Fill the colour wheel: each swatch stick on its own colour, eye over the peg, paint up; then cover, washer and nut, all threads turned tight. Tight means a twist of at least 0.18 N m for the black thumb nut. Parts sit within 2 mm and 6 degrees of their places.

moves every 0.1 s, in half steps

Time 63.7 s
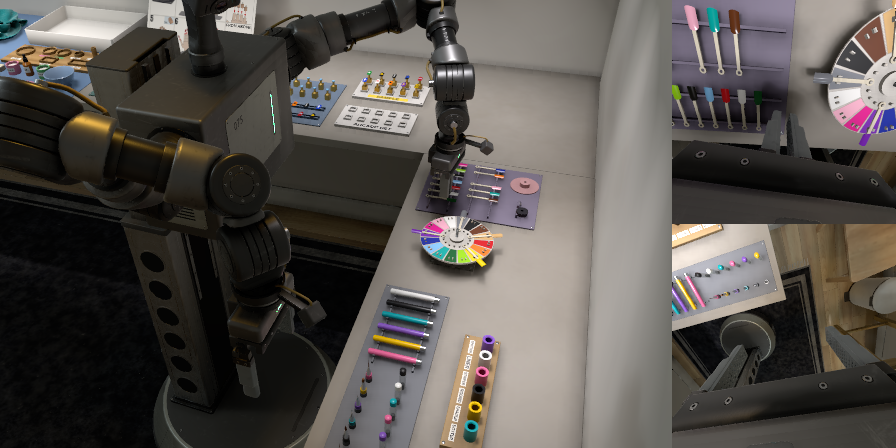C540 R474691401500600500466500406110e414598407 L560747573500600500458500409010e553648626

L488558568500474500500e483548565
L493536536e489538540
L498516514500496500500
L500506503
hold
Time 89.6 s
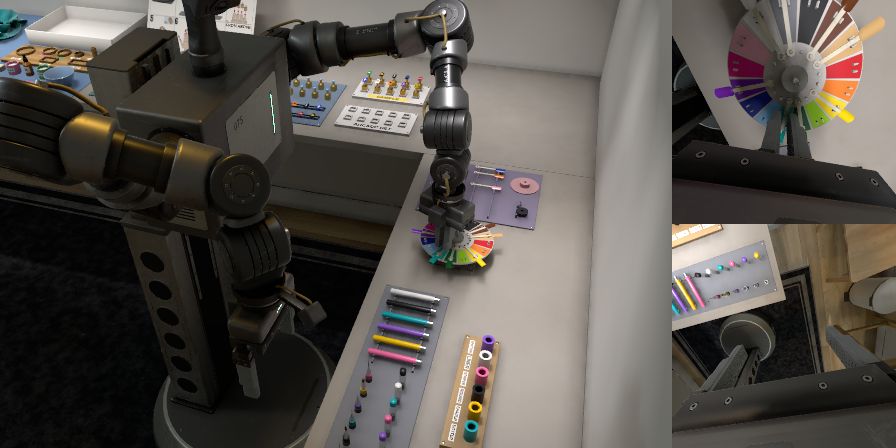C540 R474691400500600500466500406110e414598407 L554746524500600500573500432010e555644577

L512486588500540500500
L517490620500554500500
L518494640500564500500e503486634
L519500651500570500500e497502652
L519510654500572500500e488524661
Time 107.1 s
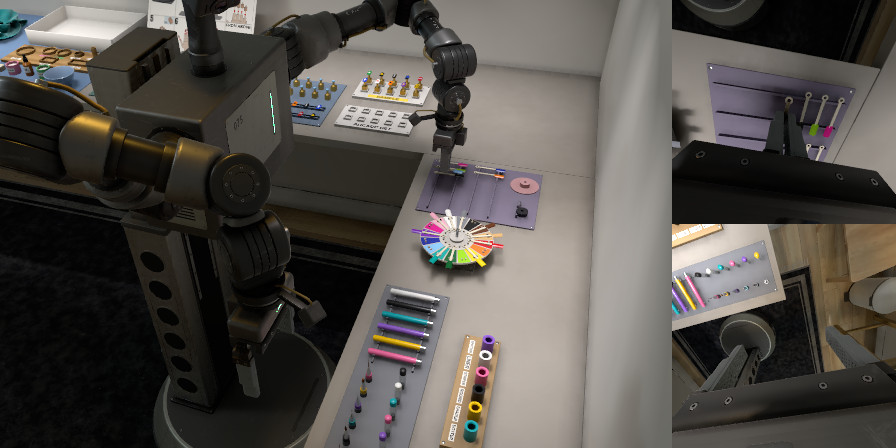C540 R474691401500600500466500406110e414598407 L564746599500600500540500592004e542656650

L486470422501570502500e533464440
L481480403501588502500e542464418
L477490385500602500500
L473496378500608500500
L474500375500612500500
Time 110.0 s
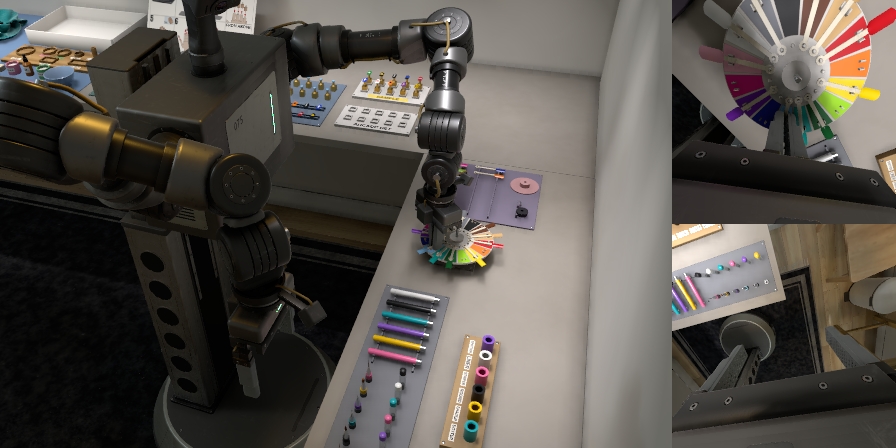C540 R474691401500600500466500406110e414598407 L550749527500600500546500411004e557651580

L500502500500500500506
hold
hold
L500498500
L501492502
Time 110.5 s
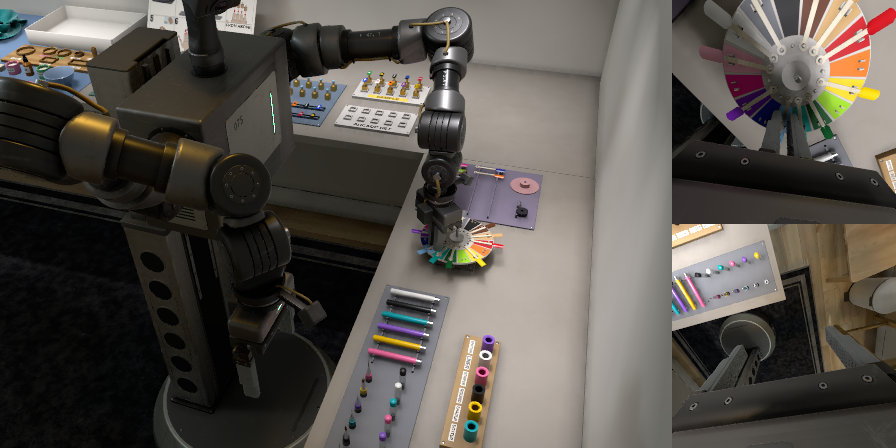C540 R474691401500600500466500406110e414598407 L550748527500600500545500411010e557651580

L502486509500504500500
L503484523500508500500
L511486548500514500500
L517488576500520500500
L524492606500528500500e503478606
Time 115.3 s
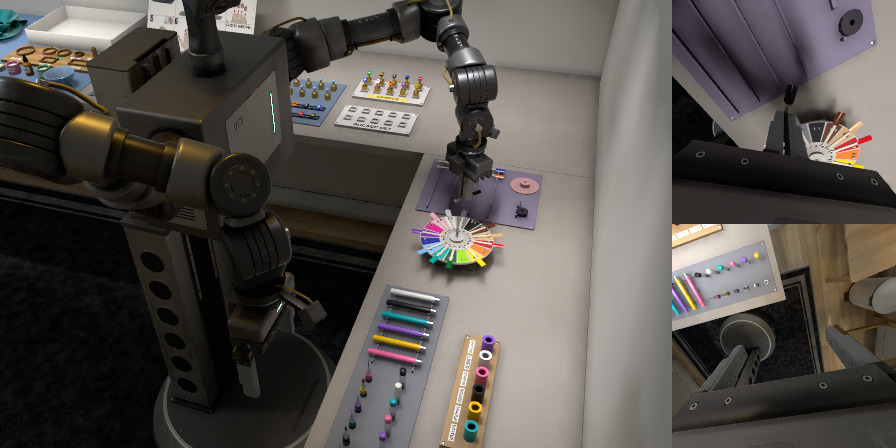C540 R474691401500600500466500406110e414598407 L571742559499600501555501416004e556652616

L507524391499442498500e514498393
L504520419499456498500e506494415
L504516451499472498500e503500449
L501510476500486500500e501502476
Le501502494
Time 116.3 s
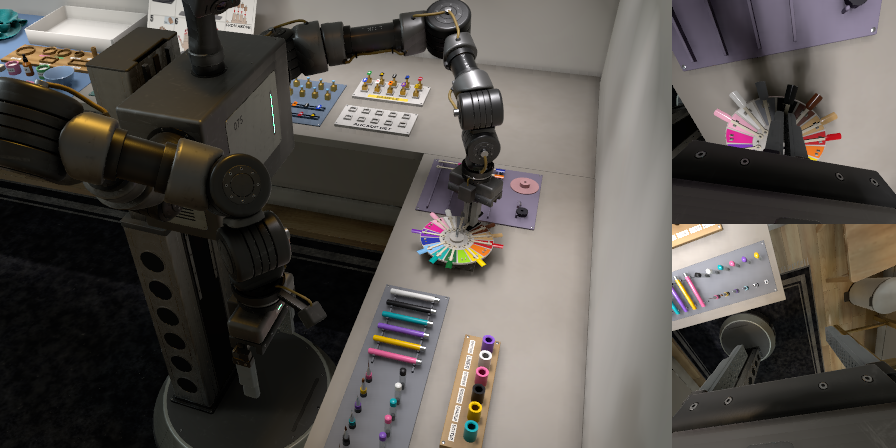C540 R474691401500600500466500406110e414598407 L572746544500600500576500435004e559653598

L501512502
L500516500
L500514500
L500510500
hold
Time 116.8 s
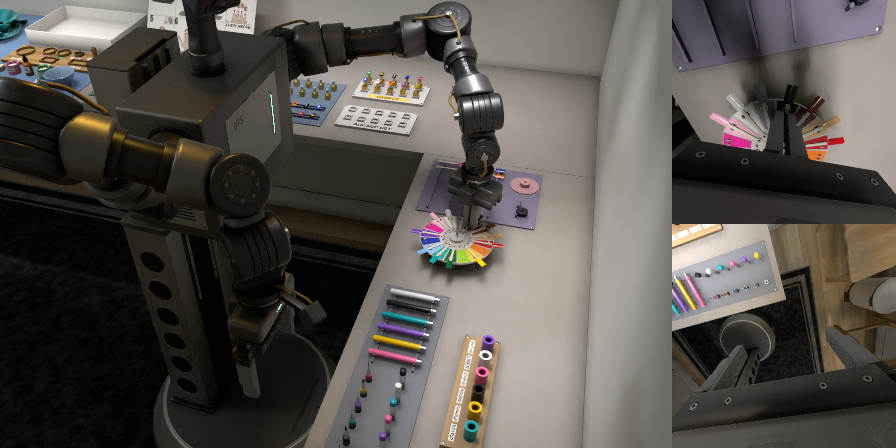C540 R474691401500600500466500406110e414598407 L572749544500600501576500435004e559655597

hold
hold
L500502500500498500510
L500502500500498500506
hold
hold
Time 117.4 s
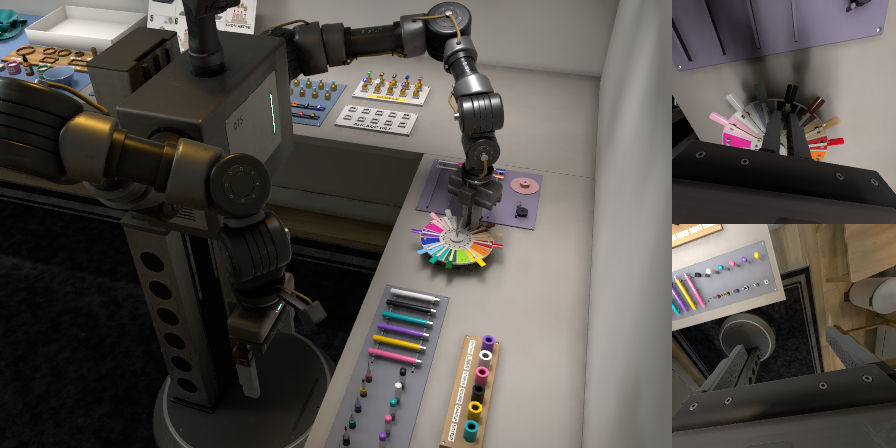C540 R474691401500600500466500406110e414598407 L572749544500600500576500435010e559655597

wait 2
L500498500
L498488501499502498500
L502482509499506498500
L509480524500512500500
L516482549501526502500e494472541
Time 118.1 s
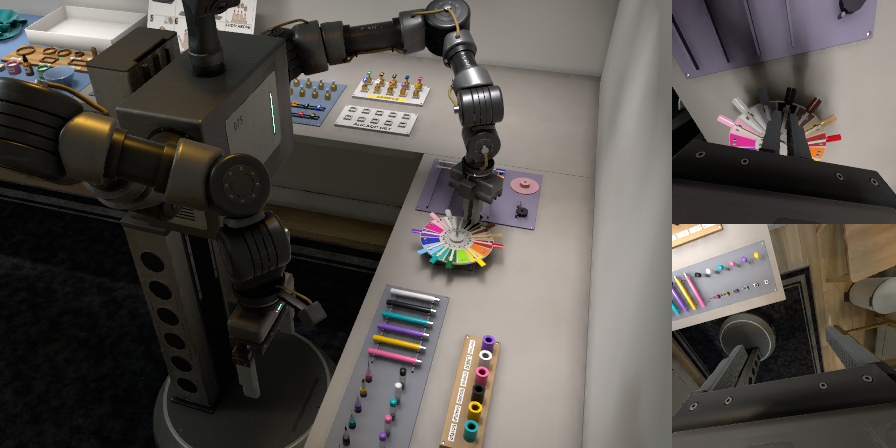C540 R474691401500600500466500406110e414598407 L573745547500600500572500431010e559653600

L526486577500540500500e490468564
L534490603500554500500
L541494621500564500500
L544500631500570500500
L546510633500572500500
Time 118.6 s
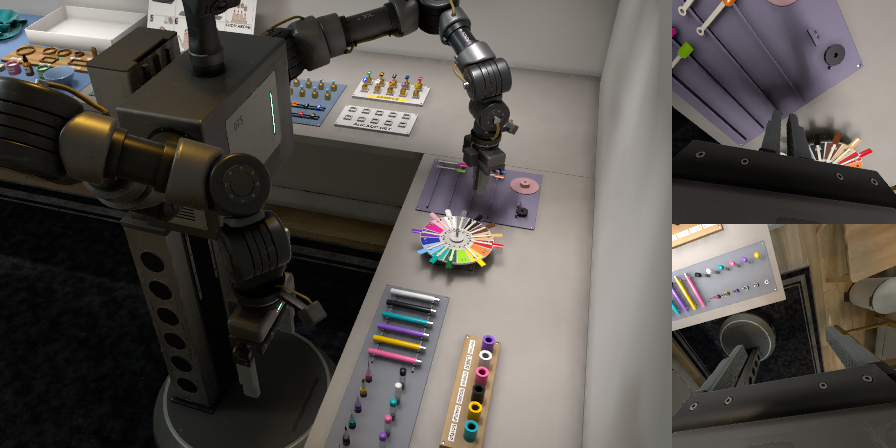C540 R474691401500600500466500406110e414598407 L582743573500600500531500405010e555648619

L544524631500572500500
L546534630500572500500e478524574
L541542621500566500500e478536569
L535544608500558500500e483538552
L526540580502544499500e488524533
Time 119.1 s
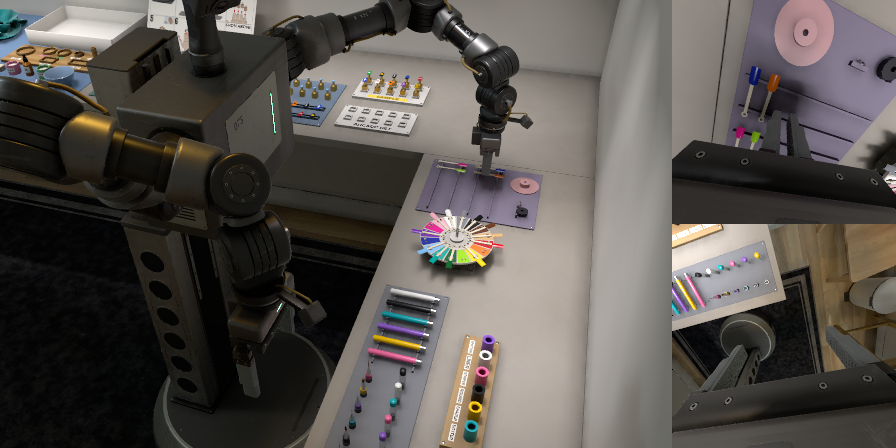C540 R474691401500600500466500406110e414598407 L591751602499600499479499402010e550654636

L517530550502528499500e494518518
L507520525502516499500e496514511
hold
L501504502
hold
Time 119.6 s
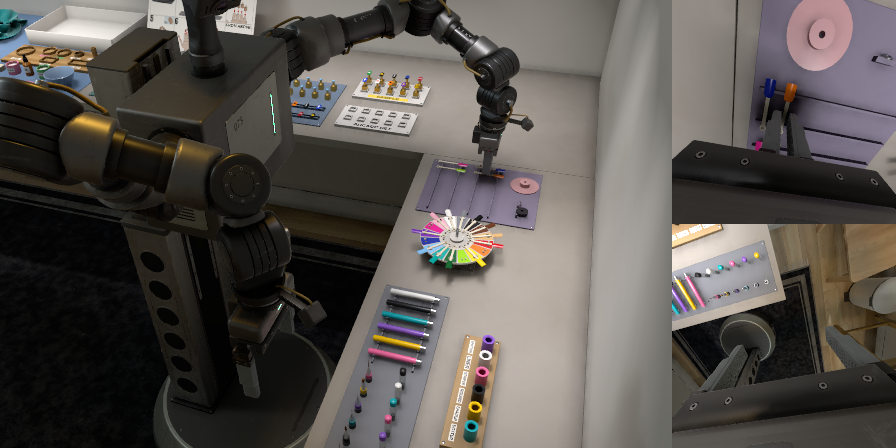C540 R474691401500600500466500406110e414598407 L593754607500600500469500405010e549658639

hold
L499508498
L497512500
L497516500
L500514500
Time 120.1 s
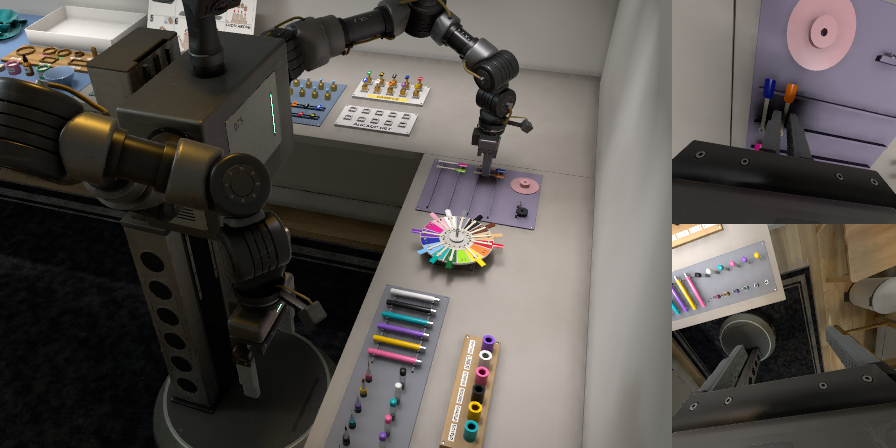C540 R474691401500600500466500406110e414598407 L592756607500600500469500405010e549658639

L500512500
hold
hold
hold
L500502500500498500497
hold
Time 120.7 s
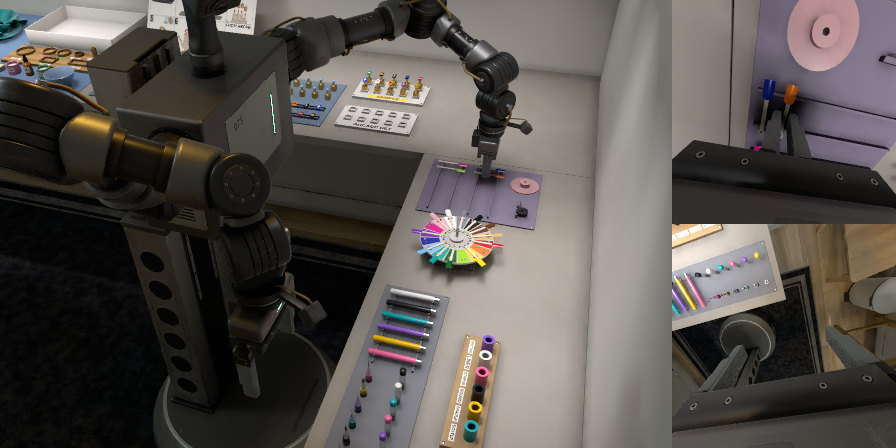C540 R474691401500600500466500406110e414598407 L593757607500600500469500405006e549659639

L500502500500500500497
L500502500500500500497
hold
hold
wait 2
L500488500
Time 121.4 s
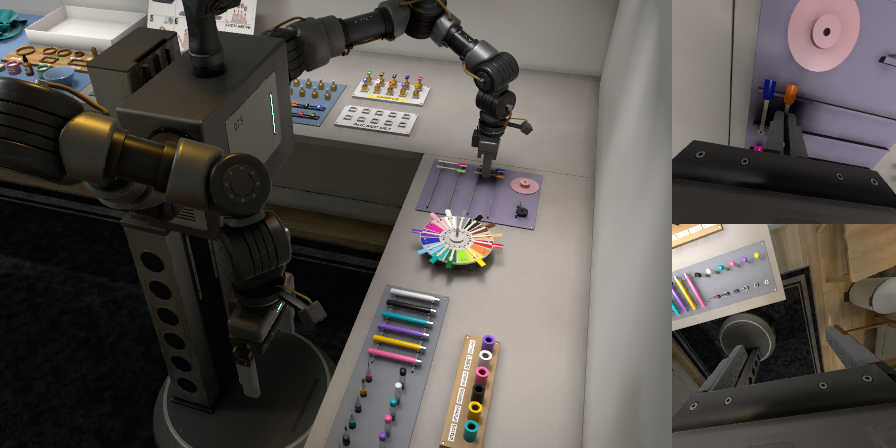C540 R474691401500600500466500406110e414598407 L593757607500600500470500405004e549659639

L499466498
L498448491500502500500
L496444483
L491450463500506500500
L485460440500508500500
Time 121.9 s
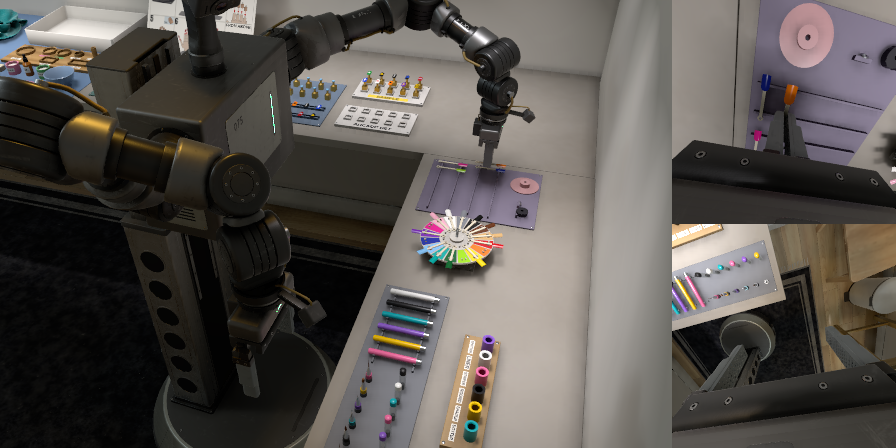C540 R474691401500600500466500406110e414598407 L592746604500600500468500405004e548653639

L479470414500512500500
L475480392501514502500
L471488375501518502500e528482421
L469496366498518501500e528482408
L468502364498518501500
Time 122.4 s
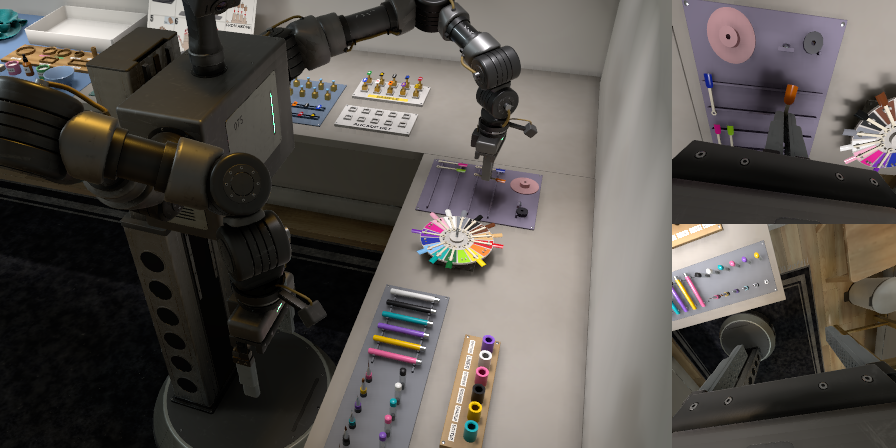C540 R474691401500600500466500406110e414598407 L586741577500600500456500410004e554649623

L466504363500518500500
L466504363500520500500
L466506363500520500500
L467510367498518501500
L471516375497516500500
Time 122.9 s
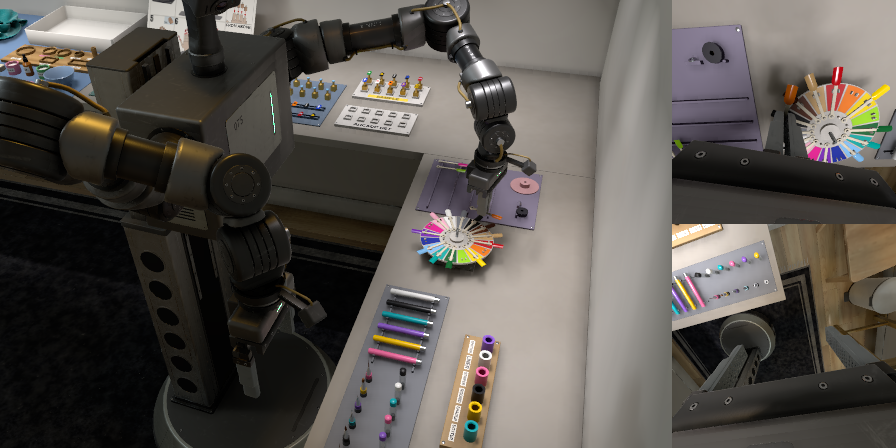C540 R474691401500600500466500406110e414598407 L578742545500600501443500418004e558650597

L475518389499514498500
L478520412499512498500
L485518437500510500500
L490514462
L495510481500504500500
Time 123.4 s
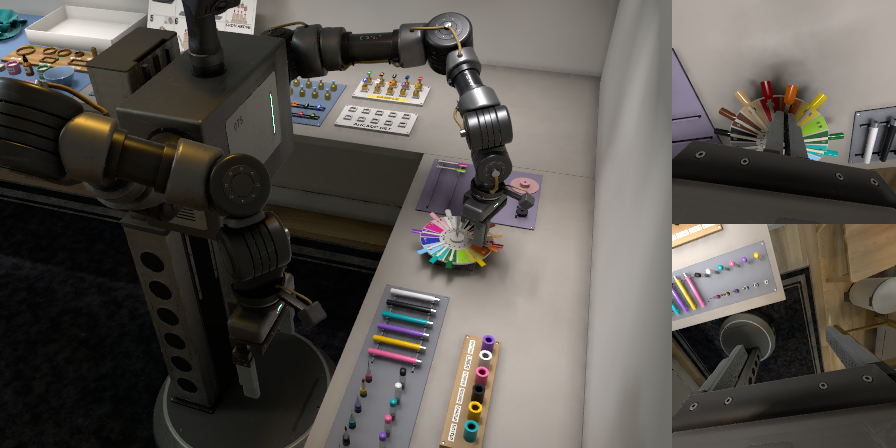C540 R474691401500600500466500406110e414598407 L574746525500600500435500424004e557654578

hold
hold
hold
L500506500
L500510500
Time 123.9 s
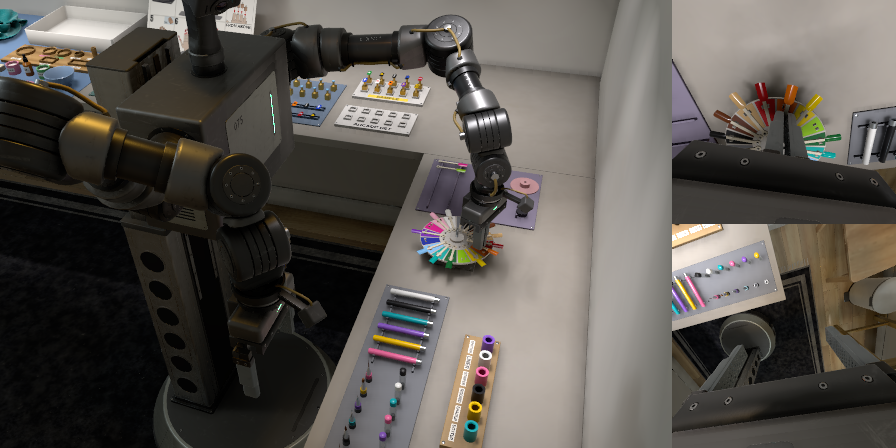C540 R474691401500600500466500406110e414598407 L574747524500600500435500424004e557654577

L498514501
L498514501
Le499492498
L500506500
hold
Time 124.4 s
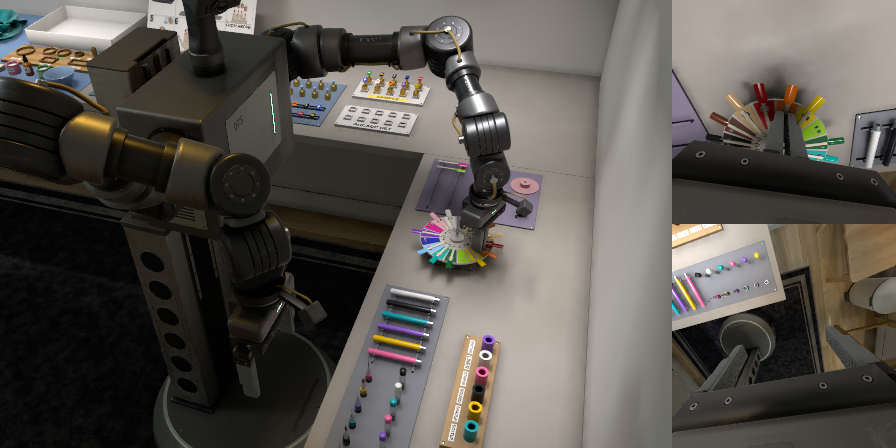C540 R474691401500600500466500406110e414598407 L573749524500600500435500424004e557654577

hold
L500502500500500500510
L500502500500500500506
hold
hold
L501500502
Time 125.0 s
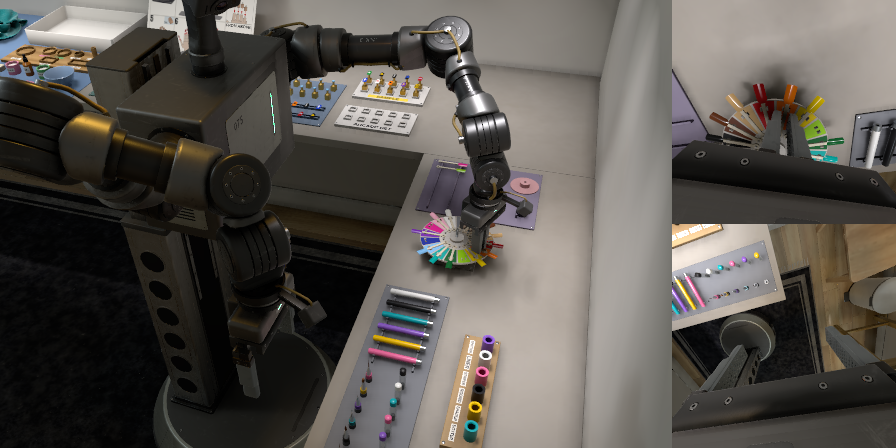C540 R474691401500600500466500406110e414598407 L573749524500600500435500424010e557654577

L501492502
L501484504
L498480514500498500500
L497482528500496500500
L497484554500492500500
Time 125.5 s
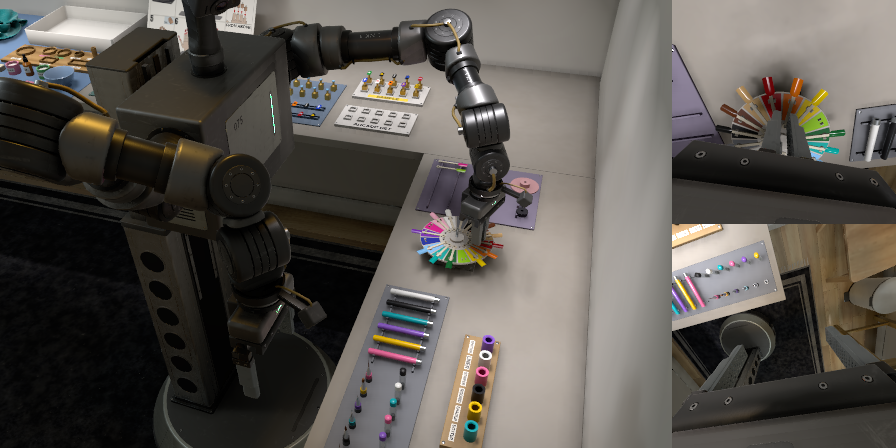C540 R474691400500600500466500406110e414598407 L573745527500600500436500423010e557652580

L497488579500490500500
L497492608500486500500
L495496630498484501500
L496498645500482500500
L495500650500482500500
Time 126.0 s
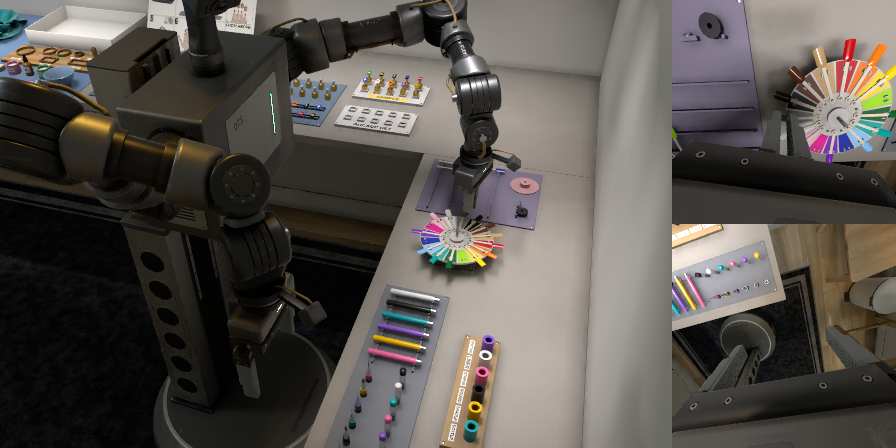C540 R474691401500600500466500406110e414598407 L572742556501600500446500416010e558650606

L494502652501482502500e471492639
L494504652501482502500
L493510650500482500500
L493518647500482500500
L493530642500482500500
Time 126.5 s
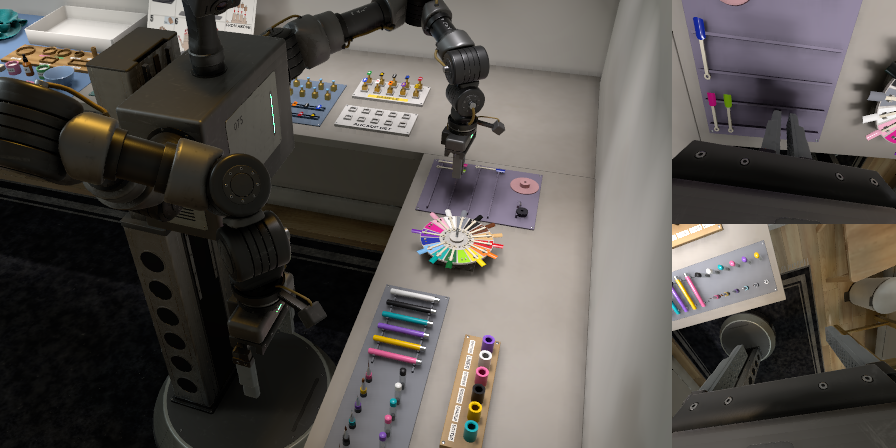C540 R474691401500600500466500406110e414598407 L570744592500600500459500409010e548652640

L496538632501484502500
L495544609501486502500e452518575
L497544585501488502500e463516553
L497534554
L500526531502496499500
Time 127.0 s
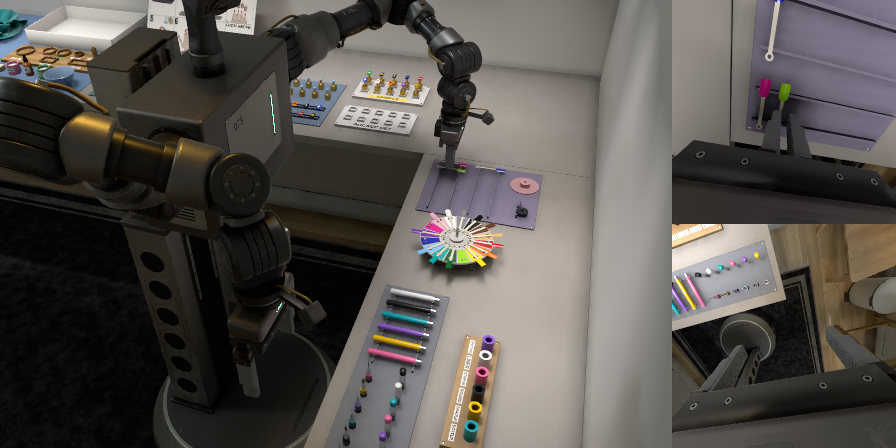C540 R474691401500600500466500406110e414598407 L569753614499600500468499405010e537657657

L500514513
hold
L500502500
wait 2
L500506500
L499512498
L499516498
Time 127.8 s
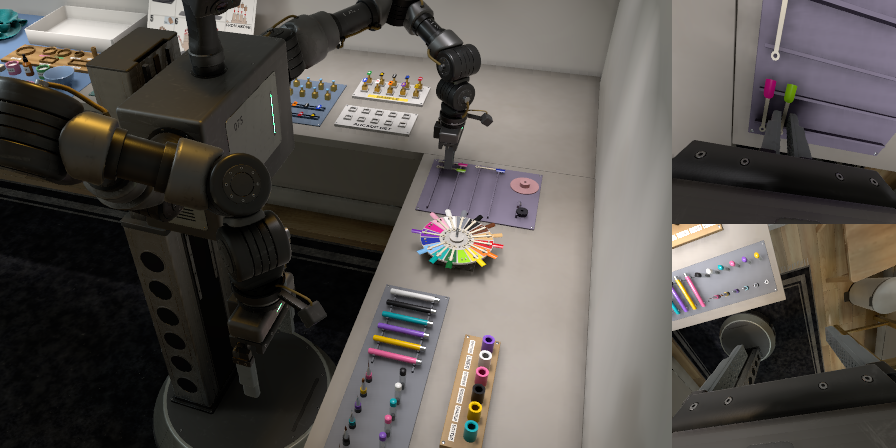C540 R474691401500600500466500406110e414598407 L569755615500600500469500405010e537659657

L499516498
hold
L498506501
hold
hold
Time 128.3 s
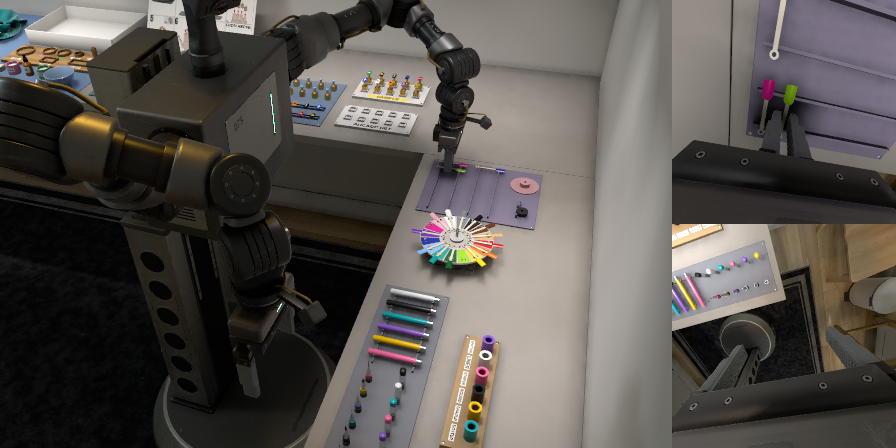C540 R474691401500600500466500406110e414598407 L569757615500600500469500405010e537660657

hold
L500502500500498500497
hold
L500502500500500500497
L500502500500500500497
hold
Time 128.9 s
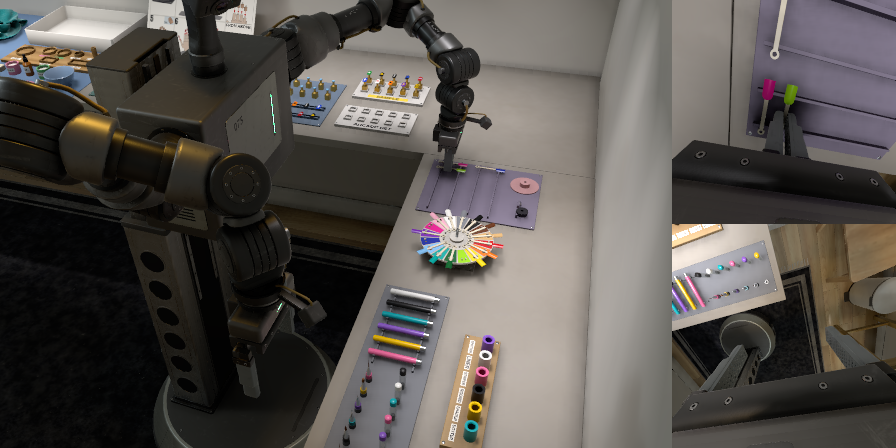C540 R474691401500600500466500406110e414598407 L569757615500600500469500405005e537660657

hold
hold
hold
L500474500
L502424499
L501386492500502500500
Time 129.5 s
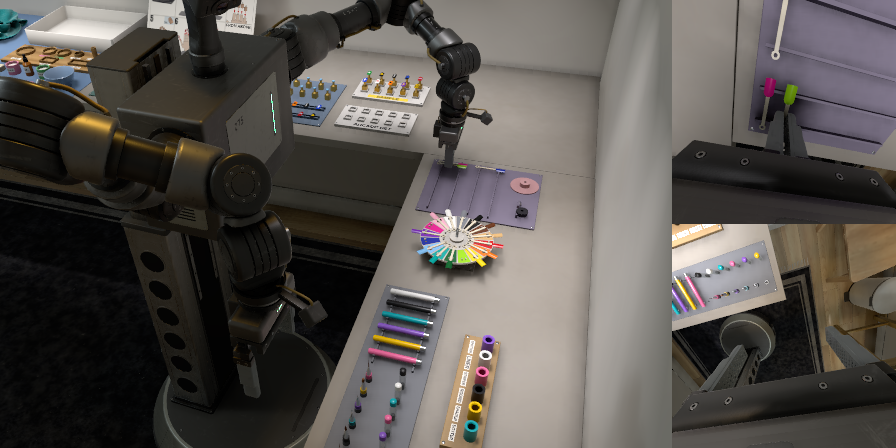C540 R474691401500600500466500406110e414598407 L569751615500600500470500405004e536657658

L499376483500506500500e488438502
L495388465500514500500e499426483
L496406444501520502500e512426464
L494428420501528502500e526426440
L496452396501536502500e537430421
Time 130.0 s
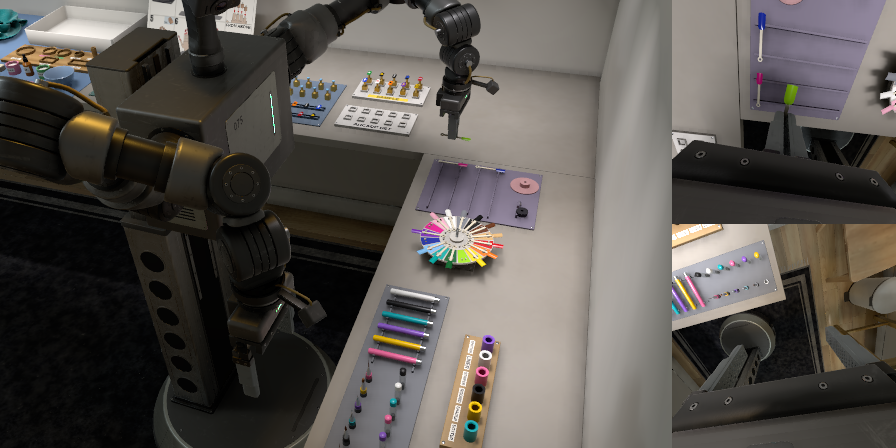C540 R474691401500600500466500406110e414598407 L568726604500600500458500409004e537642653

L493472377500544500500e545442402
L492490365500548500500e549460391
L491498358498550501500e548472381
L491502358498550501500e543478378
L491502355498552501500e536482373
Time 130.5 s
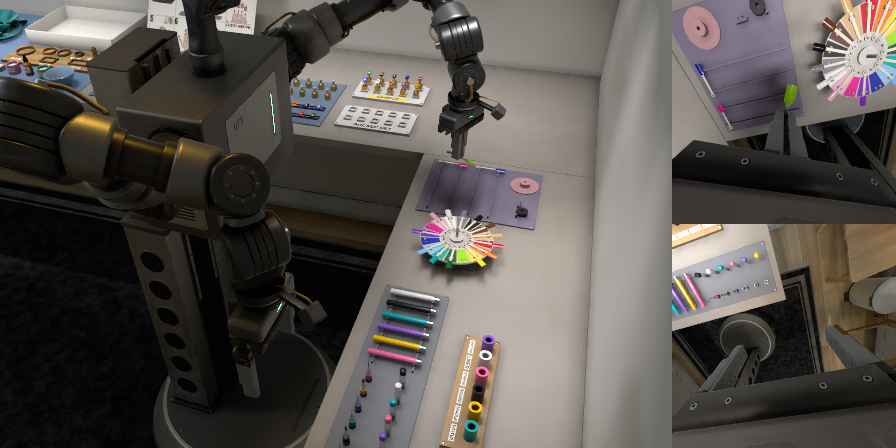C540 R474691401500600500466500406110e414598407 L567722573500600501426500432004e548632626

L490504357500552500500e527484368
L491510355499550498500
L493524357499550498500
L492544363497548500500
L492568375498544501500
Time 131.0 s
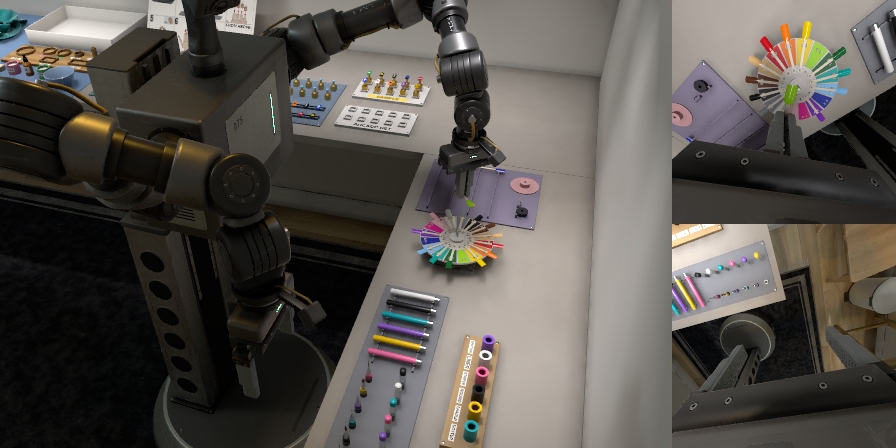C540 R474691401500600500466500406110e414598407 L565726538500600501405500469004e554633593

L493582395498538501500
L496588418499530498500
L498578443499520498500
L499562467499512498500
L500540484
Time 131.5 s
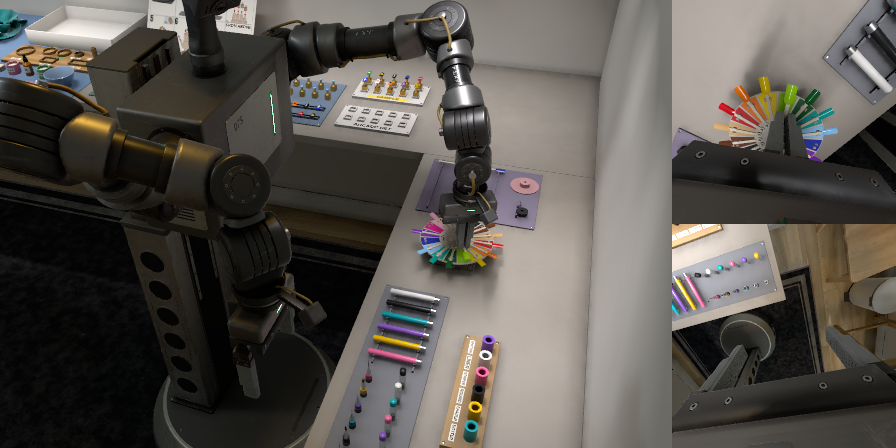C540 R474691400500600500466500406110e414598407 L564744519500600500400500491004e555646573

hold
hold
L501502502
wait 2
L498506501
L498510501
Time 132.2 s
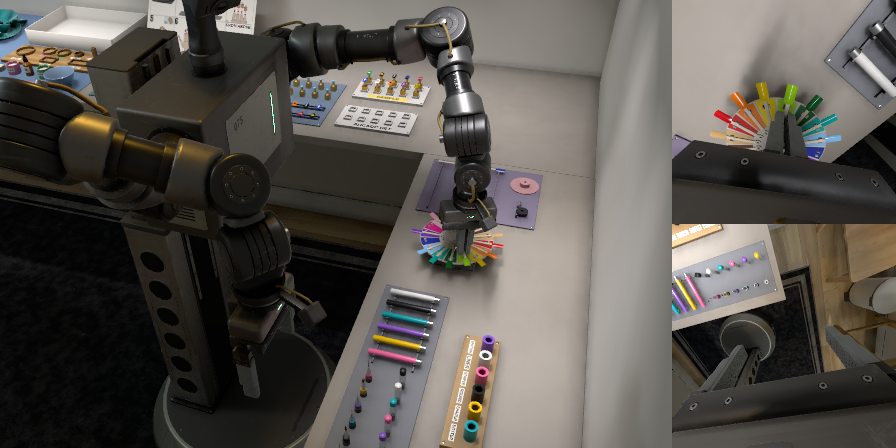C540 R474691401500600500466500406110e414598407 L564746519500600500400500492004e555648572

L498514501
L501514502
L501512502
L500506500
hold
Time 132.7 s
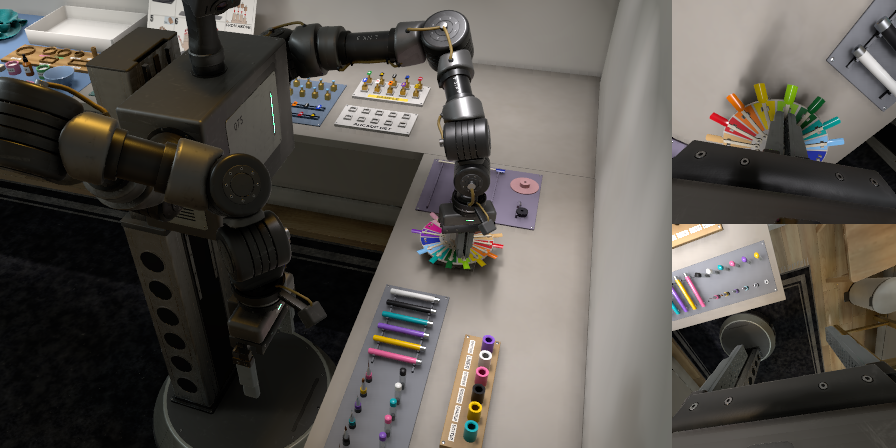C540 R474691401500600500466500406110e414598407 L564749519500600500400500492004e555649572

hold
L500502500500502500510
L500502500500502500506
L500502500500500500500
hold
L500492500
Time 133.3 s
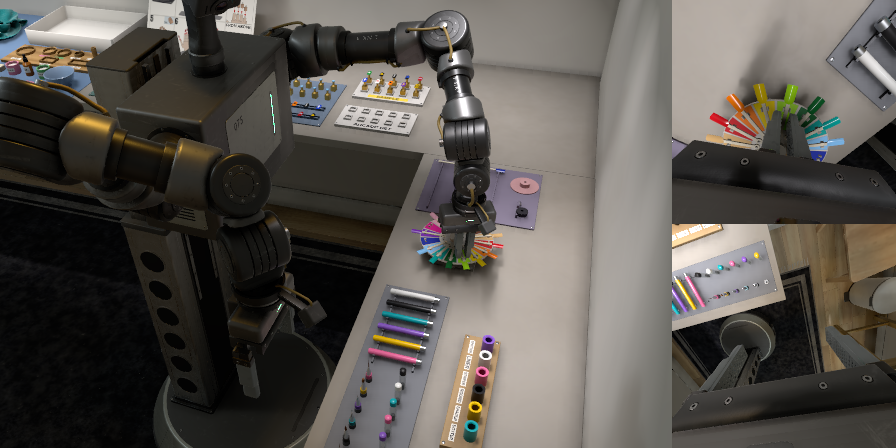C540 R474691401500600500466500406110e414598407 L564749519500600500400500492010e555649572

L501478502
L502464506500498500500
L505462516500494500500
L510466535500488500500
L520472556500480500500
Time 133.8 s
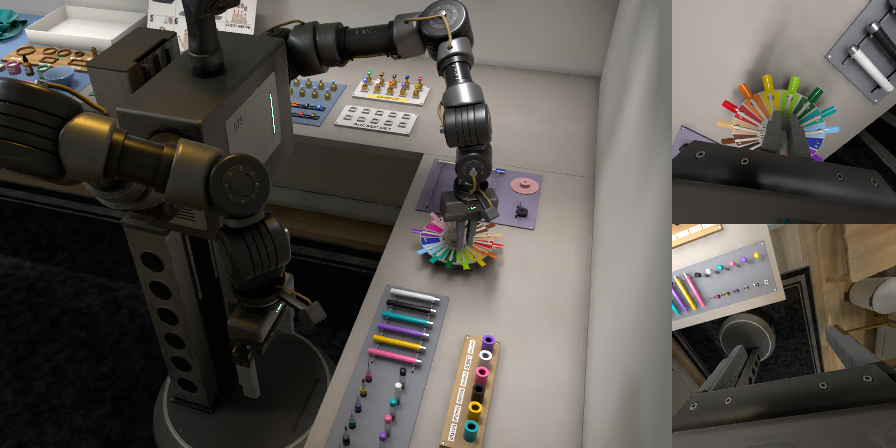C540 R474691400500600500466500406110e414598407 L565741522500600500401500489010e555644576

L527480581500472500500
L536486602500464500500
L541494621500458500500
L544498631500452500500
L546502640500450500500
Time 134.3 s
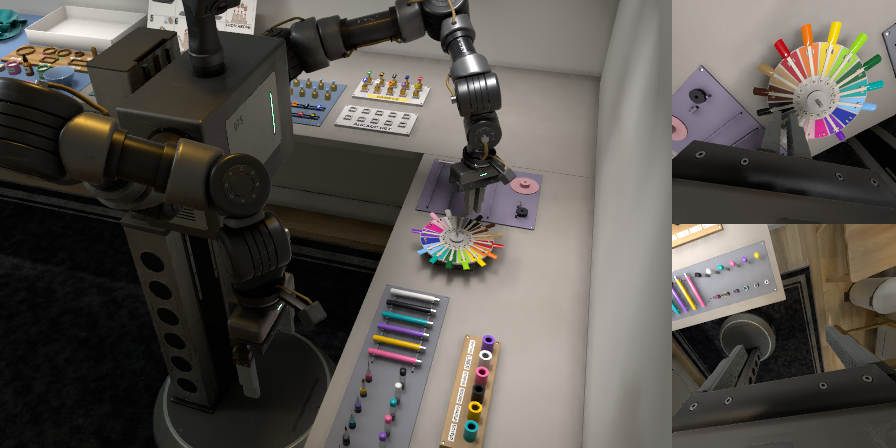C540 R474691401500600500466500406110e414598407 L573738546500600500409500459010e557643600

L547502642501450502500e487502618
L547502642501450502500e481502610
L549502640500448500500e475498605
L548508639500450500500
L549518640502450499500
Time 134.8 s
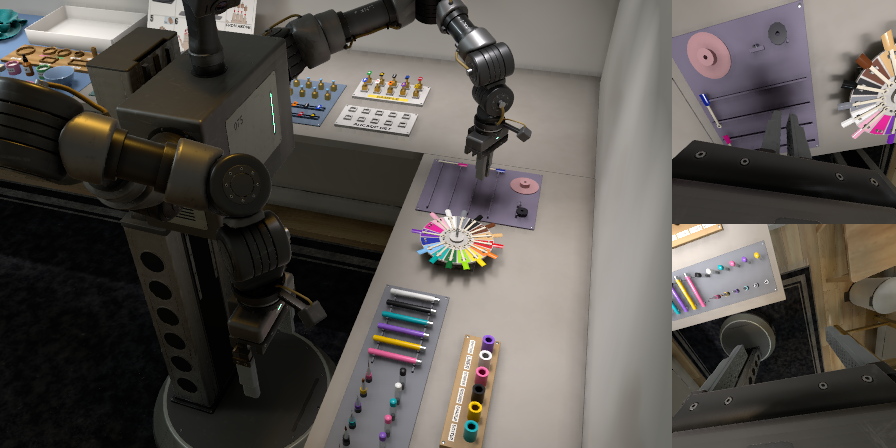C540 R474691401500600500466500406110e414598407 L584738581500600499434499425010e552644627

L544532634502452499500
L541548624502456499500
L536558605500462500500e486550547
L528562583500470500500
L520556556500480500500
